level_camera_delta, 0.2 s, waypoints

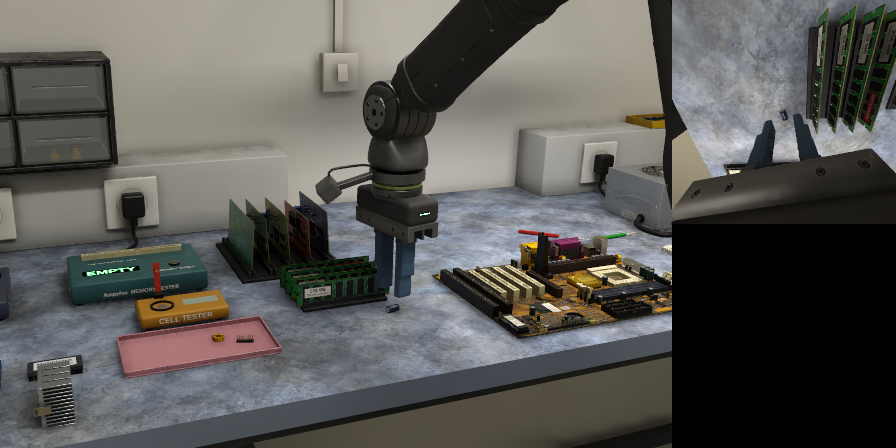R 78 363 903, 0 100 0, -54 0 84, 28. Camera 404, 0 30 95, 100 -1 0

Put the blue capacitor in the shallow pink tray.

R500521500500500500500
